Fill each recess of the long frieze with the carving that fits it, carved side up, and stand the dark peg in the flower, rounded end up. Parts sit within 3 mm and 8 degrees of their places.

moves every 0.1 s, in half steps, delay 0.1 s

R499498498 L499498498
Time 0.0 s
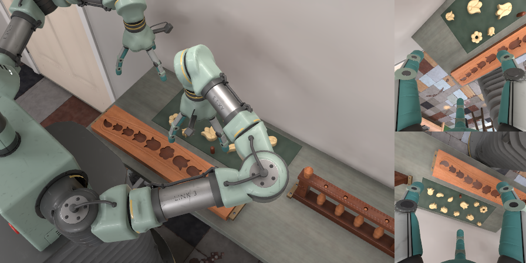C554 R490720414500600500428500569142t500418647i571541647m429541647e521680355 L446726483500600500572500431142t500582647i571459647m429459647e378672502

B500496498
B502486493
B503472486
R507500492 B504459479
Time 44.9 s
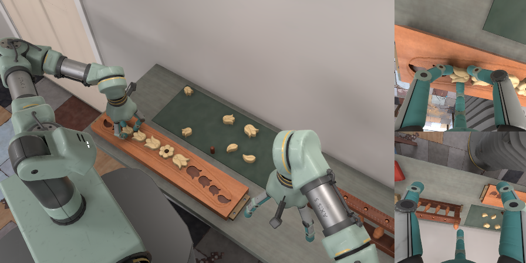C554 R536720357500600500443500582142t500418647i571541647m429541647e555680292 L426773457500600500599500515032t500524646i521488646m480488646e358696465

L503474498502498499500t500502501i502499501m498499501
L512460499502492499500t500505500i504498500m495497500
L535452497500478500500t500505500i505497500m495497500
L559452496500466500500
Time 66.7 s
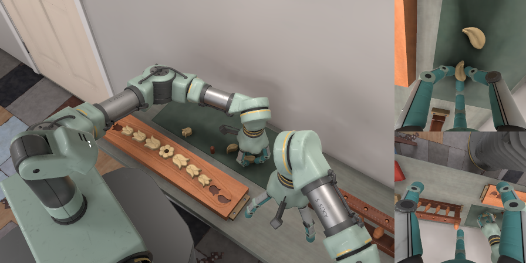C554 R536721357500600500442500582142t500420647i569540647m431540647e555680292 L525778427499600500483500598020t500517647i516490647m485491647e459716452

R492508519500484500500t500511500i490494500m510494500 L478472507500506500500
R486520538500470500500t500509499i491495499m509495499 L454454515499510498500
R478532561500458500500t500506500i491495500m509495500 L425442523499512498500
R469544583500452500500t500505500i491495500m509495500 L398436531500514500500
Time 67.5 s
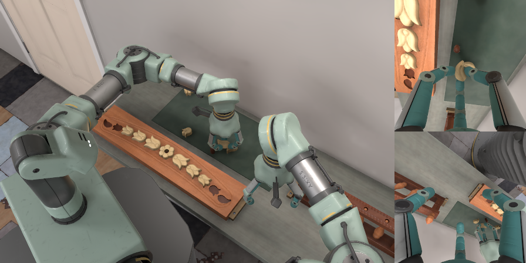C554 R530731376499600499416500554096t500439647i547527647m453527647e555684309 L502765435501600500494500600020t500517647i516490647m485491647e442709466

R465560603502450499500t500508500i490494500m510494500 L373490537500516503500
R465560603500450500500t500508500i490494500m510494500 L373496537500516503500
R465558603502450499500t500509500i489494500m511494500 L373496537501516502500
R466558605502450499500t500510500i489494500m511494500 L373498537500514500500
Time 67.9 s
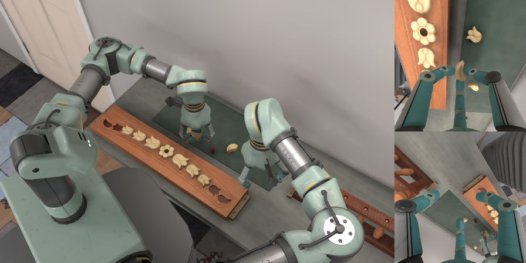C554 R524743396500600499403500525069t500451647i534519647m466519647e549689331 L479763442500600500505500600020t500517647i516490647m485491647e417706474

R466558602503450500500t500512500i489494500m511494500 L375496536500514500500
R466558602503450500500t500512500i490495500m510495500 L375496536500516500500
R466560602503452500500t500512500i495497500m505497500 L375496536501516502500
R466562602502452499500t500512500i496498500m504498500 L375496536501516502500
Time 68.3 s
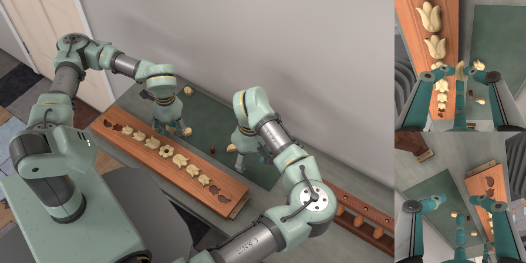C554 R520752411499600499400499500045t500463647i523514647m477514647e543692343 L461763448501600500512500599020t500517647i516490647m485491647e399704476

R468568604502450499500t500504500i498498499m502498499 L375498536500514503500
R466574602502450499500t500503499i493496498m507496498 L375498536498516501500
R468572598502450499500t500504500i500499500m500499500 L375498536498516501500
R472564586502450499500t500503499i498499499m502499499 L375496536500516500500
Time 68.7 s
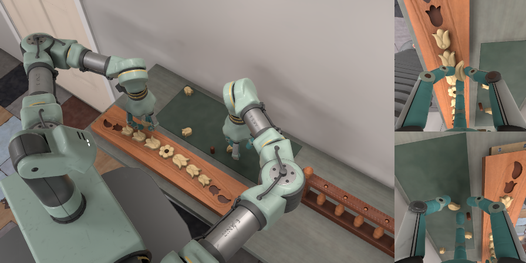C554 R515763429500600499404499472033t500471646i519511646m481511646e532697358 L440763455500600500521500598020t500517647i516490647m485491647e376699472

R478550564503456500500t500505499i497498499m503498499 L375496536500514500500
R487532540503468500500t500501500i501501500m499501500 L375496536501514502500
R494516519503480500500t500503499i497499499m503499499 L382496533501514502500
Rt500501501i503502501m497502501 L396500528501516502500
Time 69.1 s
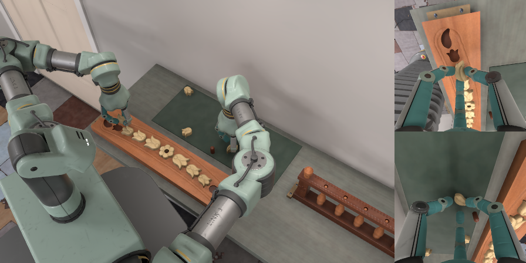C554 R511772440499600500414499450028t500475646i518510646m482510646e518703370 L418763462500600500530500595020t500517647i516490647m485491647e349690459

L421508521500514500500
L448518514500510500500
Ri502501501 L472528506
L488532501
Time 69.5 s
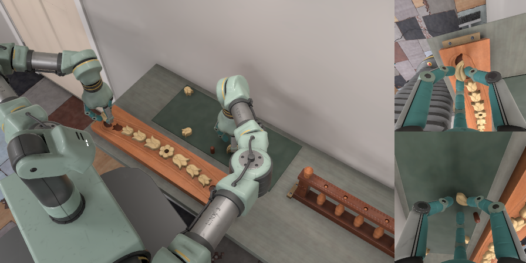C554 R511772440499600500415500448031t500476647i520512646m480512646e517703370 L407766465500600500536500593020t500517647i516490647m485491647e341686453

L496530498
L499520498
L499510498
hold
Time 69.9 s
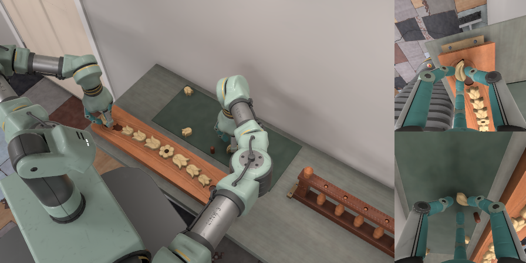C554 R511772440499600500414499448031t500476647i521512647m480512646e517703370 L406771465500600500536500593020t500517647i516490647m485491647e342687453

hold
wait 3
R498496494 L502496496
R500494493
R500494493
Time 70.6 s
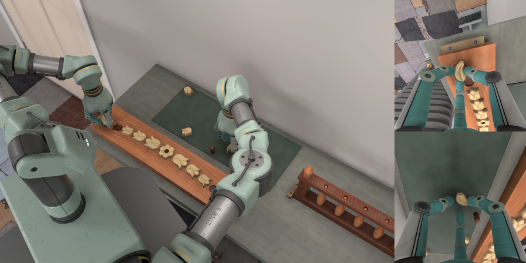C554 R511772440499600500414500448031t500476647i521512647m480512646e518703370 L407771465500600500536500593020t500517647i516490647m485491647e342687454

hold
hold
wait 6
R501508494 L500500497t500494497i495506497
R501518494 L502504496
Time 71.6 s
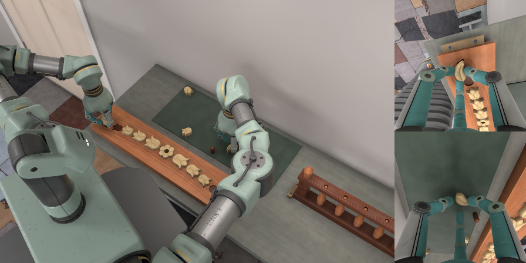C554 R511772440499600500414500448031t500476647i521512647m480512646e518703370 L407771465500600500536500593020t500517647i516490647m485491647e342687454

R502524493 L502508496
R501524494 L500512497
R500518497 L500512497
R500512497t500505500i496498500m503498500 L500510497t500495498i496504498m503503498
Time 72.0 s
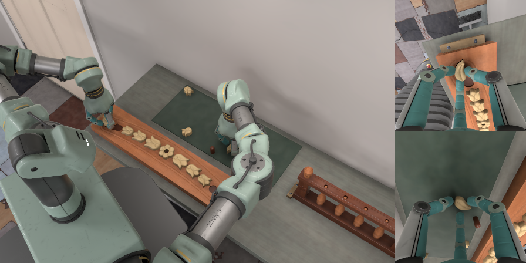C554 R511776439499600500414499448031t500476647i521512647m480512646e518705370 L407773465500600500536500593020t500517647i516491647m485491647e343687454

Ri495497500m504498500 L500506497t500498499i499501499m501501499
R498502497t500505500 L499504498t500501500i501500500m499500500
R498500497t500505500i495497500m504498500 Lt500503500i502499500m498499500
R498498497t500505500i495497500m504498500 L499502498t500504500i503499500m497498500
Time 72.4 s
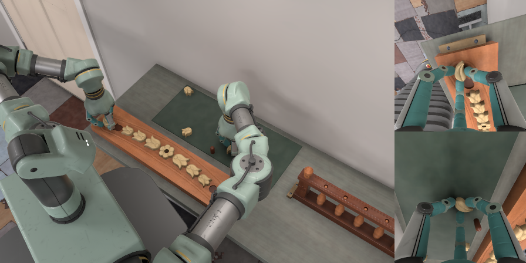C554 R511777439499600500414500448022t500481647i516510647m483510647e517706370 L407773465500600500536500593021t500518646i517490646m484490646e343688454

R499490496500498500500t500501499i498499499m501499499 L499496498502500499500t500505500i504498500m496498500
R498482494500492500500t500504497i494496496m505497497 L500488500t500505501m496498501
R498464487500478500500 L503474500503498498500t500505501i504498501m496498501e496504495
R496448478500464500500 L511460502503494498500t500506500i505497500m495497500
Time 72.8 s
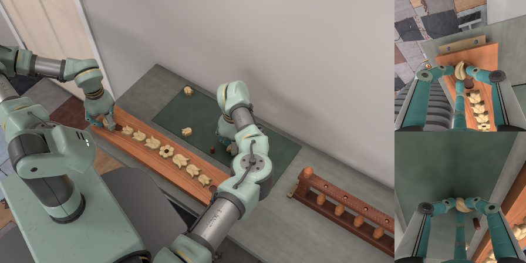C554 R511776439499600500417499445020t500482646i515509647m484509646e518705369 L407772465500600501536499593030t500523647i520488646m481488647e342687454

R495436469500456500500t500504499 L528452511502488499500t500507500i505497500m494497500
R493434460500452500500 L551450525502480499500t500505500
R492444459500450500500 L576458538502474499500i502499500m497499500
R491460457500450500500e533474473 L595468547500472497500
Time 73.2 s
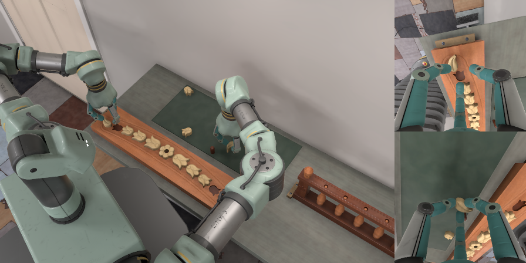C554 R510766434500600500434500425020t500482647i515509646m484509646e525697365 L414765469501600502527498596042t500529647i525486646m475485647e346689457

R491476457500450500500e530486473 L604480552502472496500
R491488457500450500500 L608490554502472496500
R491494457500450500500 L608494554503470498500
R491496457500450500500 L611496555503470498500
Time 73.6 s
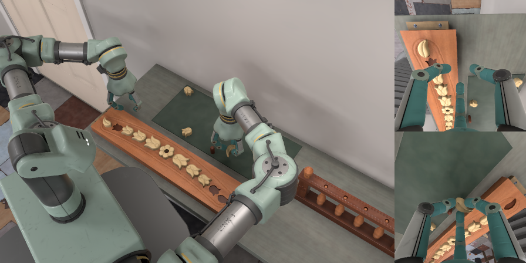C554 R509763427500600500458500409020t500482647i515509646m484509646e530695360 L431763478502600503511497599042t500529647i525486646m475485646e361694466

R491496457500452500500 L611496555503470498500
R491498457498452501500 L611498555503472498500
R491498457498452501500 L609500556502472496500
R491498457500450500500 L609506556502472496500
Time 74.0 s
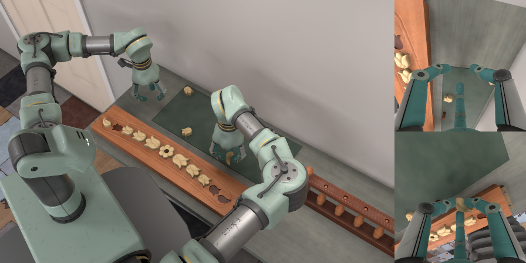C554 R507763421500600500484500401020t500482647i515509646m484509646e534693356 L450763487503600504494496600042t500529647i525486646m475485646e379699473

R491496457500450500500 L608516554502472496500e614524520
R491496457500450500500 L607528553503472498500e618522515
R491498457500450500500 L596538548503472498500
R491498457500452500500 L581540542502472499500
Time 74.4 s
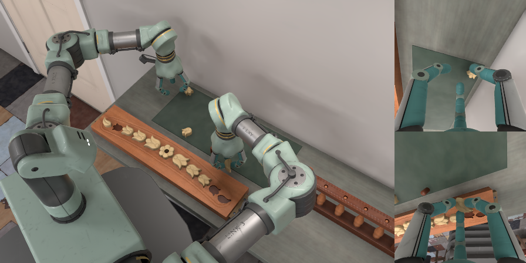C554 R506763414500600500513500401020t500482647i515509646m484509646e537691352 L467768497504600505478496598042t500529647i525486646m475485646e397703476

R491496457500452500500 L556536528500478497500
R491496457498452501500 L532534513500484497500
R491496457498450501500 L514530505
R489498458500450500500 L504526499502496499500
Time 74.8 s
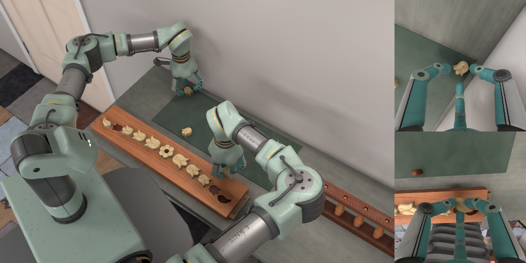C554 R504763407500600499540500408020t500482647i515509646m484509646e540689349 L475774500504600505468497595042t500529647i525486646m475485646e406707475

R491498457501450502500 L500520500
R491498457501450502500 L500514497t500497500i497501500m502502500
R491498457500452500500 L500508497t500496499i496502499m504503499
R491498457500452500500 L500504497t500497500i498501500m502501500
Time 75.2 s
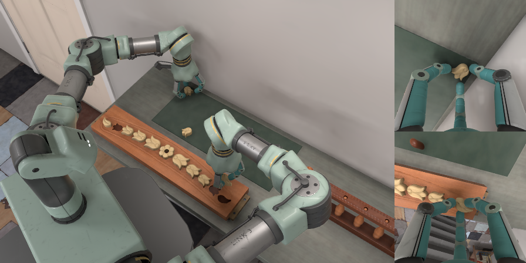C554 R503763401500600500564500423020t500482647i515509646m484509646e542687345 L475777501504600505468496595038t500527647i523486646m476487646e406709475

R491498457500452500500 L498500497t500497499i497502499m504502499
R492496459500450500500 L495498494t500501500i501500500m500499500
R491500462500450500500 L490496487t500501500i500500501
R492504466500452500500 L488496481m499499501
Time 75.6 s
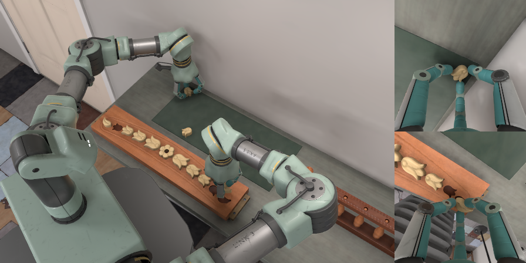C554 R502763395500600500581500441020t500482647i515509646m484509646e543685342 L475778500504600505468496595035t500526646i522487646m478487646e406709475

R495514476500462500500 L483496478
R496524485500474500500 L482496476
R497532492 L482496476
R496534495 L485498476t500502501i503499500m497499500
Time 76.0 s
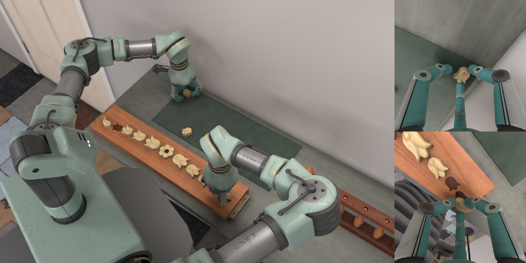C554 R501767392500600500592500460020t500482647i515509646m484509646e544686341 L472778497504600506468496595037t500526646i522487647m477487647e402709475

R499526496 L486498481t500502501
R500516497i495497498m505499498 Lt500502500m498499500
L494496492
hold
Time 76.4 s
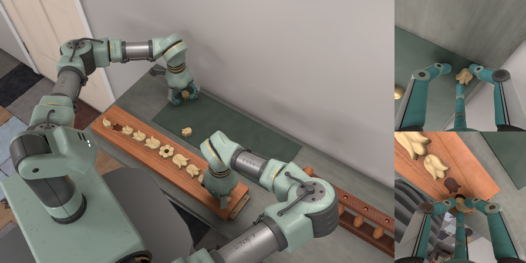C554 R501770392500600500592500460020t500482647i516509647m484510646e544688341 L470778495504600506468496595042t500529647i525486647m475486647e400709475

L499488496
L500482497
L500474497
L499474498t500497500i497501500m502501500
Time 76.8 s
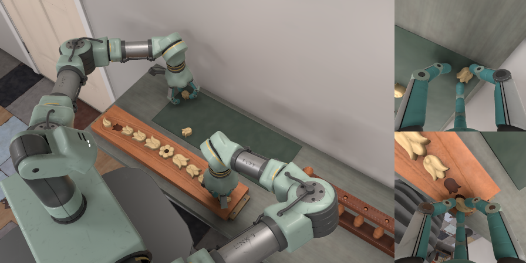C554 R501770392500600500592500460020t500482647i516509647m484510646e544688341 L470776495504600506468496595042t500529647i525486647m475486647e399708475

L499480498500502500500t500497499i494503498m505503498
L499488498500506500500t500498500i497501500m502501500
L499492498500516503500t500497499i495503498m505503498
L500494500498526504500t500500501i501499501m499500501
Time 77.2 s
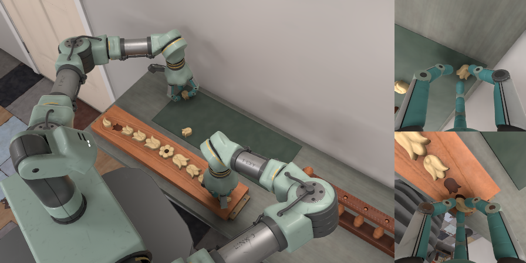C554 R501770392500600500592500460020t500482647i516509647m484510646e544688341 L470774495504600505471496596035t500526646i521488646m478487646e399707475

L500492500496534505500i501499500
L500492500496540505500m498499501
L500492500496542505500
L500492500496542505500
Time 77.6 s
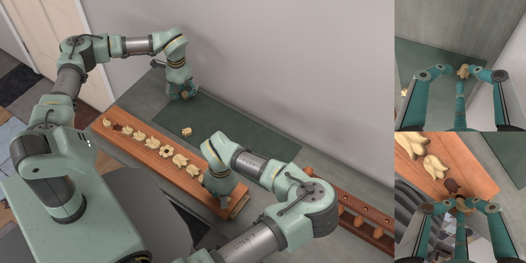C554 R501770392500600500592500460020t500482647i516509647m484510646e544688341 L470773495502600503491497600036t500526647i522487646m478487647e401705475

L500492500495542504500
L500492500497538502500
L500494500498528501500
L500494500498518501500
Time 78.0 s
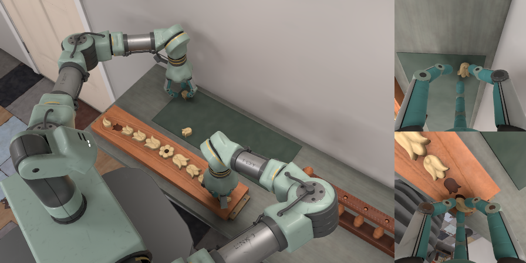C554 R501770392500600500592500460020t500482647i516509647m484510646e544688341 L470773495501600500511500599036t500526647i522487646m477487647e402704476

hold
L499496498
hold
hold
R499498498 L502498499501494502500
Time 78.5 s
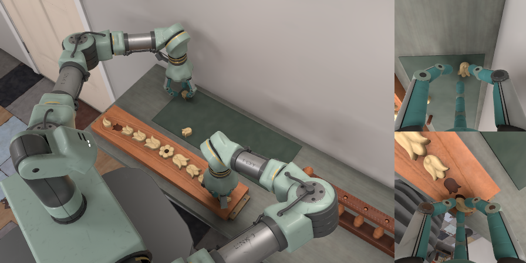C554 R501770392500600500592500460020t500482647i516509647m484510646e544688341 L470772496500600500517500599036t500526647i522487646m477487647e403704476

Rt500504498i494497497m504497498 L504498502501488502500
R499500498500498500500 L509502506500480500500
R500500500 L512504506500474500500
R498502501 L512508506500474500500
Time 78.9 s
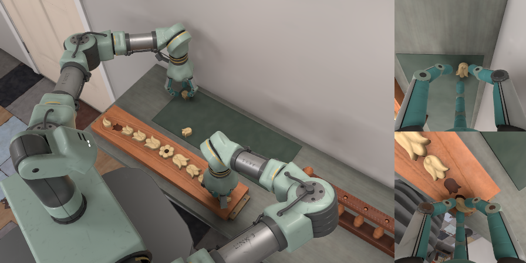C554 R501771392500600500592500461020t500482646i515509646m484509646e544689342 L471773497500600500508500600036t500526647i522487646m477487647e405705476

R498502501500498500500 L511510504502476499500
R499508498 L506514501
R499512498 L502516499
R498512497 L500514497500498500500
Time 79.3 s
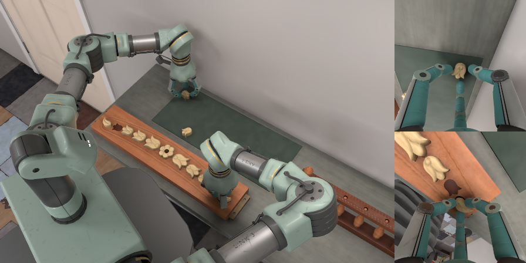C554 R501772392500600500592500461020t500482646i515509646m484509646e544689342 L473775497500600500497500600036t500526647i522487646m477487647e406706475

R499510498t500503499i496498499m504498499 L499510498t500495500i497502500m504502500
R500506497t500501500i499499500m501499500 Lt500494500i496502500m505502500
R500504497t500499500i501500500m499500500 L499502498t500494500i496502500m505502500
Rt500498500i502501500m498501500 Lt500494500i496502500m505503500
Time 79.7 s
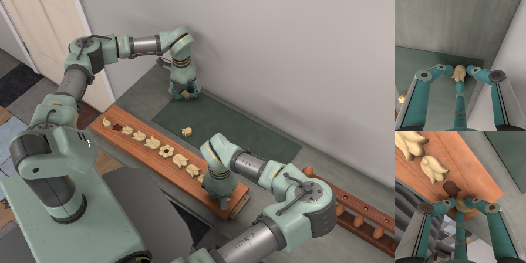C554 R500773392500600500592500461021t500482647i515510647m483509647e544691342 L473777498500600500497500600029t500522647i520488646m481489647e406707475

R499500496t500497500i503502500m497502500 L500496497t500494500i496503500m505503500
R500490497t500497500i503502500 L501490492t500498499i499501500m501501499
R500476497t500497500i503502500m498502500 L504480485t500495498i495503498m505503497
R502454496t500497500i503502500m499501500 L507464465t500495497i494504497m506504496
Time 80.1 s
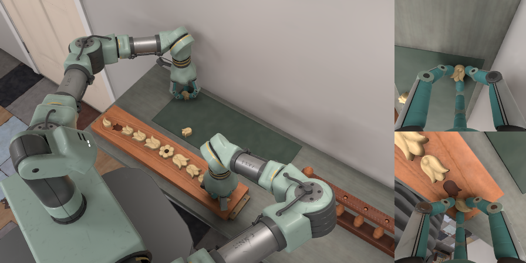C554 R500773392500600500592500461027t500479646i518511646m481511646e544691342 L473777497500600500497500600025t500519648i519489647m482489647e407707475

R506432491t500496500i504502500m498502500 L513446440
R519420478t500489500i510505500m491505500 L520436413
R537414465 L524434392m505503498
R556414451 L527444378500498500500
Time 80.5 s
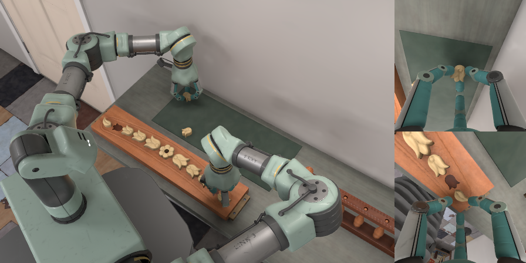C554 R503761390500600500592500461044t500470646i526515646m474515646e545681338 L476768485500600500497500600024t500519647i518489647m483490646e406704476

R570416440 L529458374
R577430433500502500500 L530476373
R578448430 L530486373
R578470430 L529494374
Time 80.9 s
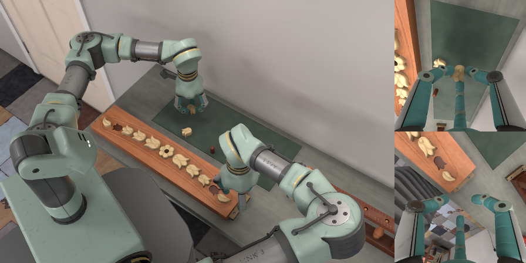C554 R515749380500600500592500461050t500467646i529517646m471516646e550672322 L481763465500600500496500600024t500519647i518489647m483490646e411703475

R578484430 L529496374
R580494430 L529498374
R580498430 L530498373
R580500430 L529498371
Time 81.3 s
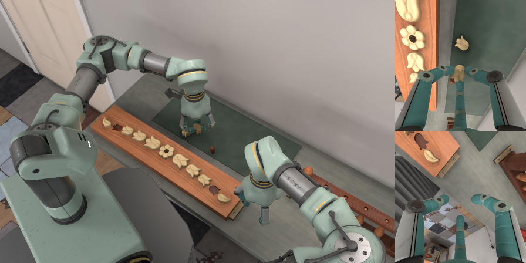C554 R528748369500600500592500461050t500467646i529517646m471516646e553671305 L485763444500600500496500600024t500519647i518489647m483490646e422706473

R578504430t500495500i504502500m496502500 L529498374
R569510439500502500500t500487500i511506500m489507500 L529498374
R558518447t500479500i518510500m482511500 L529498374500498500500
R540516463t500475500i523513500m477513500 L529498374
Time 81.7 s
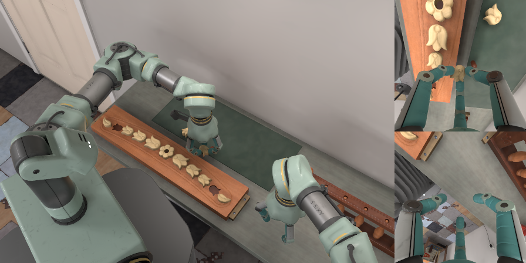C554 R540749358499600500592501460071t500456647i537521647m463522647e554672292 L490763424500600500496500600024t500519647i518489647m483490646e437709468

R523512478i517510500 L528498377
R510504490 L525500389
L520504406
L511514434
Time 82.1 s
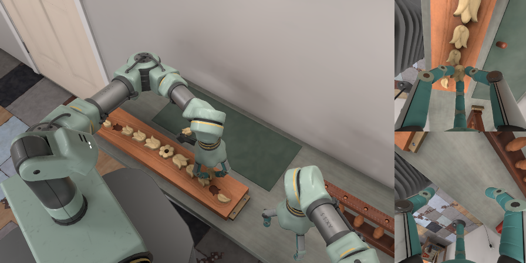C554 R543751355499600500592501460108t500438647i554531647m446531647e554674288 L495763405500600501495499600024t500519647i518489647m483490646e452712459

L506524461
L502532483
L499532496
L497526500
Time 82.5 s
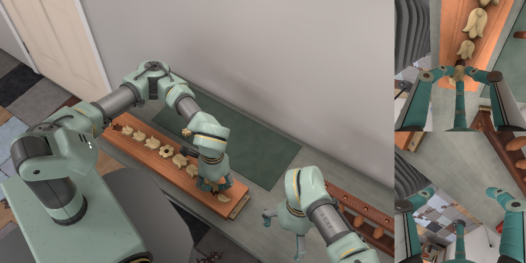C554 R543751355499600500592500460109t500438646i554531647m446531647e554674288 L496767400500600500495500600024t500519647i518489647m483490646e455715456

L497516500
hold
hold
hold
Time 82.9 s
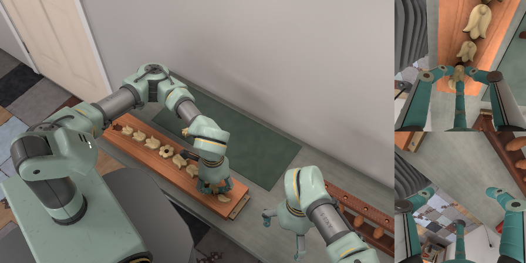C554 R543751355499600500592500460109t500438646i554531647m446531647e554674288 L496771400500600500495500600024t500519647i518489647m483490646e454718456

hold
L498498501
hold
R497498502
R495498504 L497498500
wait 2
Li494504496
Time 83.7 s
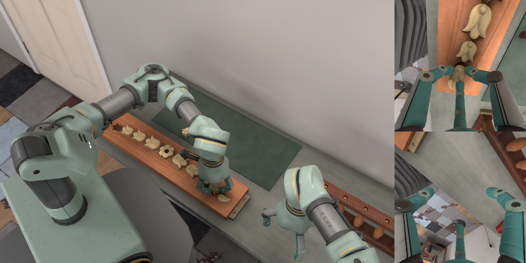C554 R543751356499600500592500460109t500438646i554531647m446531647e554674289 L496771400500600500495500600024t500519647i518489647m483490646e454718456

hold
hold
L497500502t500497498i496502498m503502499
L496502505500502500500
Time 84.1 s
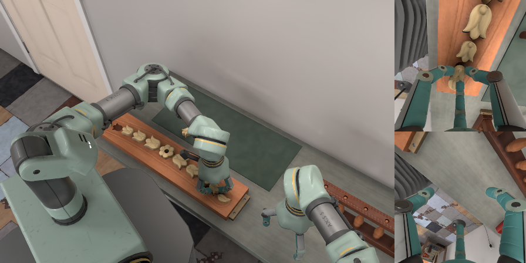C554 R543751356499600500592500460109t500438646i554531647m446531647e554674289 L496771400500600500495500600024t500519647i518489646m483490646e454718456

L496508505
L497512502
L497514500
L497510500t500497499i497502499m503501499
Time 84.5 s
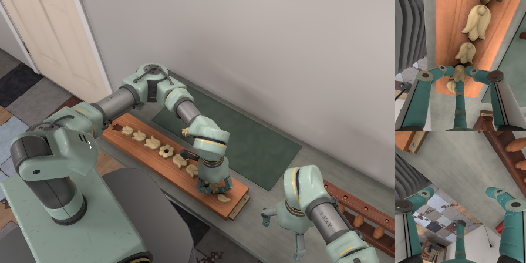C554 R543751356499600500592500460109t500438646i554531647m446531647e554674289 L496772401500600500496500600024t500519646i518489646m483490647e453719456

L497506500t500499500i499501500m501500500
L498504501t500501500i501500500m499500500
Lt500502500i502499500m498499500
L497502500t500503500m497498500
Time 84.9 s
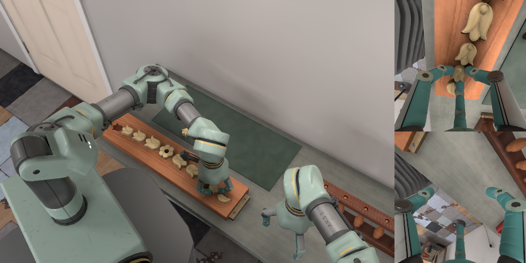C554 R543751356500600500592500460109t500438646i554531647m446531647e554674289 L496773401500600500496500600025t500520646i519489646m483490646e453719456

L497496500
L498488501i501499500
L498474504500502500500t500503500m497499501
L498460511t500498500i498502500m502502500
